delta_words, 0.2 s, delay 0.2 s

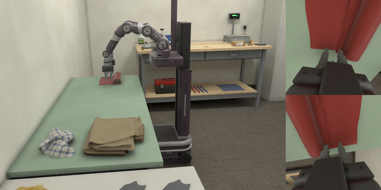R -319 561 2324, -1 100 -1, -100 -1 -9, 31. L -306 567 2094, 1 100 0, 100 -1 8, 31. Base. Camera 759, -1 32 95, 100 2 0

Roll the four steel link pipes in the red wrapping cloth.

R left 17 down 5 near 2 tipaway 0 open 5 L left 17 down 5 near 1 tipaway 0 open 5 B500500500
